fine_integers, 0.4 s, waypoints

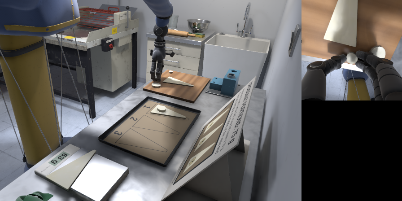R 666 46 43, 0 0 -100, -12 -99 0, 24, tips 0 -26 176, 15 20 178, -15 22 178. Camera 839 -1181 549, -15 87 -47, 98 19 4
66619,4563,4283,31345,-1937,-11,2445,0,-2590,17604,1517,2023,17750,-1517,2187,17756

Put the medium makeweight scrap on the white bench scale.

65723,-393,9946,31317,-2014,-34,945,0,-2201,17530,1517,1894,17740,-1517,1943,17684
